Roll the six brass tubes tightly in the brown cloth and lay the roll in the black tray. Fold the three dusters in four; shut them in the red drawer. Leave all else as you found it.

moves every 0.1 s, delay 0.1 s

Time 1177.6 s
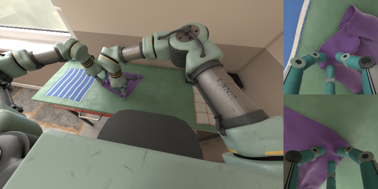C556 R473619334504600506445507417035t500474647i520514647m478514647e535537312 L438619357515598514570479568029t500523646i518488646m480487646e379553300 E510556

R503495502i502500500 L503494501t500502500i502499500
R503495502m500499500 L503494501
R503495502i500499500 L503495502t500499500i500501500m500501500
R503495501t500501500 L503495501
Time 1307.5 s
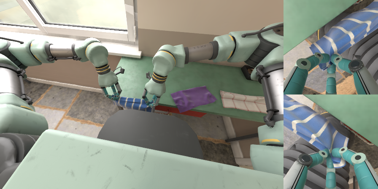C556 R512612309482595475598514483002t500492648i510505646m494504646e589537311 L466612318518593469595476483002t500508648i510495647m492497647e389548313 E510556

hold
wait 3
R501500504 L501500504499500500500
R503501509499500500500 L502501510
R504503518498500500500 L504503518497500501500
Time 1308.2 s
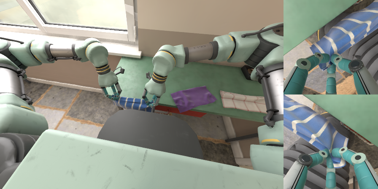C556 R512612309482595475598514483002t500492648i510505646m494504646e589537311 L466612318518593468595475483002t500508648i510495647m492497647e389548313 E510556

R506504524496500500500 L505504524497501501500
R506505528496500501500 L506505528496501501500
R507505529496499501500 L506505529496501501500
R507506529496499501500 L507506530496501501500
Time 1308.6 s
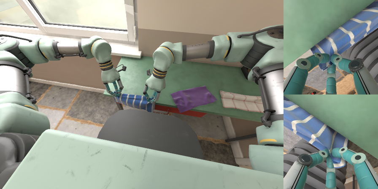C556 R513613316482594471598514483002t500492648i510505646m494504646e588538311 L467613326518592465595475483002t500508648i510495647m492497647e393548316 E510556

R507506530495499501500 L507506530496501501500
R507507530495500501500 L507507530495502501500
R507507530495499501500 L506507530495502501500
R507507530495499501500 L506507530495502501500
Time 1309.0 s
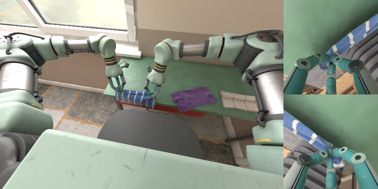C556 R515616326481592466598514483002t500492648i510505646m494504646e586541312 L469615335516590460595475483002t500508648i509495647m492497647e400549321 E510556

R507507530495499501500 L506507529495501501500
R506507529495499501500 L506506529495501501500
R506506529495500501500 L506506529495501502500
R506506529496499501500 L506506529496501502500
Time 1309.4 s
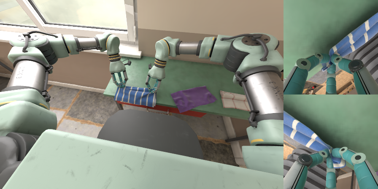C556 R516618335480590460598514483002t500492648i510505646m494504646e581544314 L470618344515588454595475483002t500508648i509495646m492497647e408550325 E510556

R507506530496500501500 L507505529496501502500
R507506530496499500500 L506505530496501501500
R507505529496499500500 L506505529496501501500
R506504524496499500500 L505504525497501501500
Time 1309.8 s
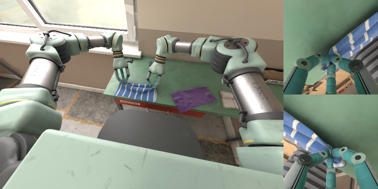C556 R516617347479587456597514482002t500492648i510505646m494504646e570545317 L470617356513585449595475483002t500508648i509495646m492497647e417548333 E510556

R505503519 L504503519498501501500
R503501511 L503501511
R502500504500500500500
hold
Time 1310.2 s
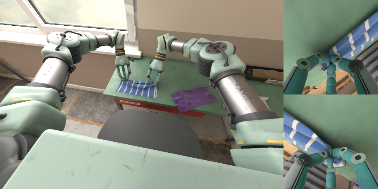C556 R517618353479586453597514482002t500492648i510505646m494504646e560549319 L471618362512584447595475483002t500508648i509495646m492497647e427549335 E510556

hold
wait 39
R501498498t500530478i467482472m529482472 L500497498t500470478i467518471m534518469
R501497498t500514489i481490487m515490487 Lt500485489i481510486m519509485
R501496498t500496497i500501498m496501498 L500496498t500505497i500499498m499498497
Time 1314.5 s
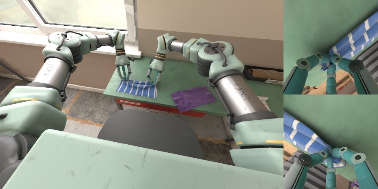C556 R517618353479586453597514482001t500492648i510505646m494504646e559549319 L471618363512584447595475483002t500508648i509495646m492497647e428549336 E510556

Rt500489499i507505501m489506501 L500496498t500512499i508495501m491493500
R501496497t500489499i509507501m488508502 Lt500513499i509494501m490492500
R502496498i509506502m489507503 L501496499i509494501m490492501
R503495502t500497500i504502501m496503501 L501495504t500503500i503497500m496497501
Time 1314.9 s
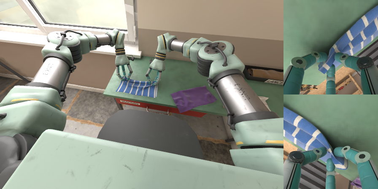C556 R517618353480586453597513482020t500481646i515509646m485509646e559549319 L471617363512584447595476483021t500520646i516491646m485491646e428549336 E510556

R505492507i501500500 L500492509t500499500i500499500
R506482508m501499500 L499481510i499501500
R508470505501500500500i499500500 L497470508501500500500m501501500
R511463498504501500500t500501500 L497463501504499499500
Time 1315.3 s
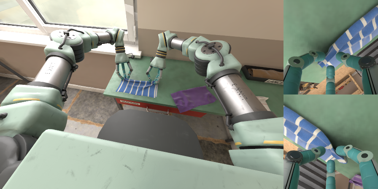C556 R519615356479586453597513482025t500480646i518510646m482510647e557549319 L471615366512584447595476483025t500520646i518490646m482489647e430548336 E510556

R514462491507501499500 L498462494507498499500
R518468484512502499500 L502468486511497498500
R519473480515502498500 L505473482515497498500
R520477478518503499500 L507477480517496497500
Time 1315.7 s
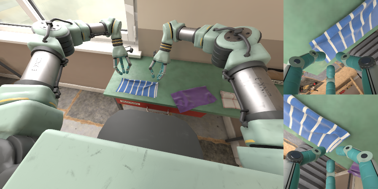C556 R523604354480590460597514482024t500480646i517510647m483510647e566538317 L470604365514588454595476483024t500520646i517490646m483490647e424540334 E510556

R520478478519503499500 L508479479518495496500
R520479477519503499500e552473475 L508479479518495496500
R520480478519503499500e545473474 L508480479518495496500
R517483480516503499500e536478477 L507482482516496497500
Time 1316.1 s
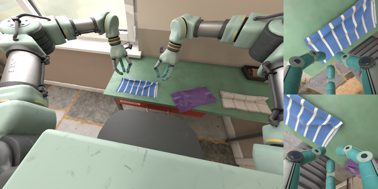C556 R529598348481596480597516482024t500480646i517510647m483510647e586529311 L473598359519594473595476482024t500520646i517490646m483490647e410537329 E510556

R514486484513502499500e527484481 L506485485513497497500
R509491490e516493489 Le490495494
R505495495
hold
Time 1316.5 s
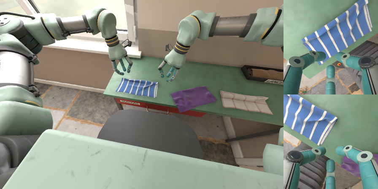C556 R535597343481598494597517483024t500480646i517510647m483510647e599525303 L476597354522597487596476483024t500520646i517490646m483490647e405538323 E510556

hold
R500499498 L500499498
hold
B499497500
B496489500
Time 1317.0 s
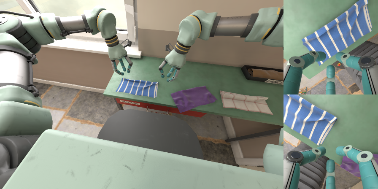C556 R535597343482598494597517483024t500480646i517510647m483510647e600525302 L476597353522597487595476483024t500520646i517490646m483490647e404537322 E510556

B492477499
B488464499
B484453498
B481444499
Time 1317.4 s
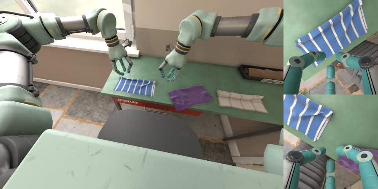C557 R537594341482598494597517481024t500480646i517510647m483510647e602522298 L479594353523596486595475481024t500520646i517490646m483490647e407534323 E510556

B479438498
B478434498
B478433498
B478435499
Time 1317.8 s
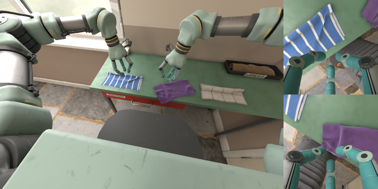C556 R535595341481598494597517482024t500480646i517510647m483510647e599523300 L476595352522597487595476482024t500520646i517490646m483490647e404535322 E510556

B480440498
B482447498
B485456498
B488466499
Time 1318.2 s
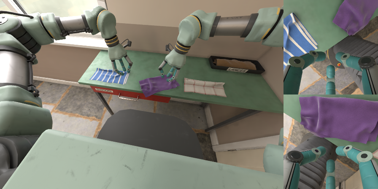C556 R533593339481598494597518482024t500480646i517510647m483510647e596521298 L474593350522597487595476482024t500520646i517490646m483490647e401533320 E510556

B493479500
hold
hold
hold
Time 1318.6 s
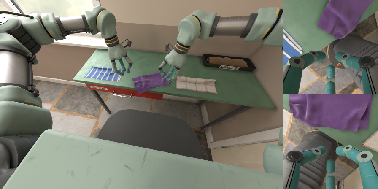C556 R535593345481598494597518482024t500480646i517510647m483510647e598521305 L476593356522597487595476482024t500520646i517490646m483490647e403533327 E510556

hold
hold
hold
hold
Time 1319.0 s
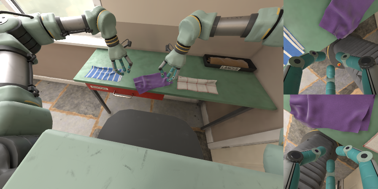C556 R536593344482598494597517481024t500480646i517510647m483510647e600521302 L477593355522597486595475481024t500520646i517490646m483490647e404533326 E510556

hold
hold
hold
hold
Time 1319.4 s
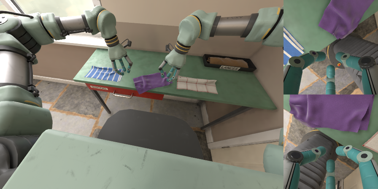C556 R535593344481598494597517481024t500480646i517510647m483510647e599521302 L476593356522597486595476481024t500520646i517490646m483490647e404533326 E510556

R495501501500498503500t500501500i499499500m502499500 L501500496501498498500t500501500i500499500
R489503505501496506500t500504500i496497500m505498500 L500502494501495496500
R480506510501493511500 L500505491502491493500
R474508515501490514500t500504500i496497500m504498500 L500506488503488491500
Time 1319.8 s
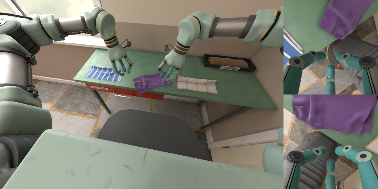C556 R533594345478597494596520484019t500483646i516509647m485509647e599522303 L477593355525596487595474483025t500521646i517490646m483490647e403534325 E510556

R469510517501488517500t500503499i495497498m505497498 L500508486504486489500
R467511518501487518500t500512495i485491491m515491491 L500508484504485488500
R466511518502488518500t500503499i495498498m505497498 L500508484504485488500
R466511519502488518500t500508496i490494494m510494494 L501508484504485488500
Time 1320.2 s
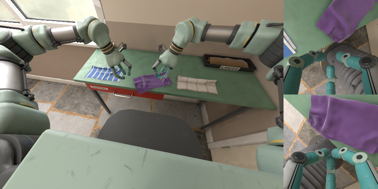C556 R524597350463592491593537496000t500490644i507503643m494504643e596530306 L477596351537593496593463496025t500521646i517489646m483490647e395539321 E510556

R466511518502488518500t500495503i505504504m494504504 L501508484503485488500
R467511519502488518500 L501509484503485488500
R467512518502487519500i505504503 L501508484503485488500
R467512518502488518500 L501508484504485488500
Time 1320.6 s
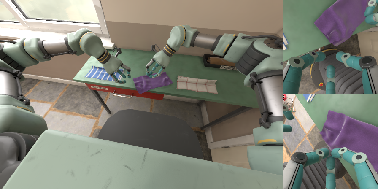C556 R512600357447584486584554508008t500487646i510506646m490506646e591541311 L477599347548587506587451510025t500521646i517489646m483490647e386545315 E510556

R467514517501489517500 L502508484504485488500
R466515516501490515500 L502509484504485488500
R466519512501493511500 L502509484504485488500
R467524509501495507500 L501509484504485488500
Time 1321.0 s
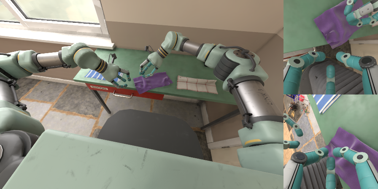C556 R502605362435573480571568519011t500486647i512507646m488507647e580552315 L478602343557580518577440521025t500521646i517489646m483490647e380551308 E510556

R470528506 L502509483504485488500
R474531504 L502508484503486488500
R483530502 L502507486503488490500
R491526500 L502505489502490492500
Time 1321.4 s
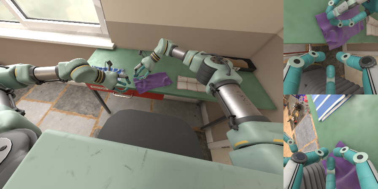C556 R492614365433571478567571521011t500486647i512507646m488507647e568559317 L479605338563571531565430530025t500521646i517489646m483490647e375556301 E510556

R497516499 L502503492502493495500
hold
hold
hold
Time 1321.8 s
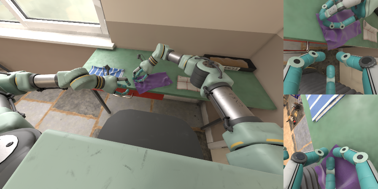C556 R490619365433571478567571521011t500486647i512507646m488506647e563564317 L479606337564567537558426533025t500521646i517489646m483490647e373560298 E510556

hold
R501500496
R501500494m499502500
R502500490
R503499486i501502501
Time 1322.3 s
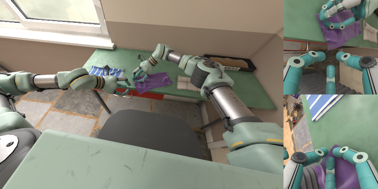C556 R490619365433571478567571521010t500486647i512506646m489505646e564564317 L479606337564567537558426533025t500521646i517489646m483490647e373560298 E510556

R504499484m498503501
R504499483
R504499485
R503499487i500503501m498503502
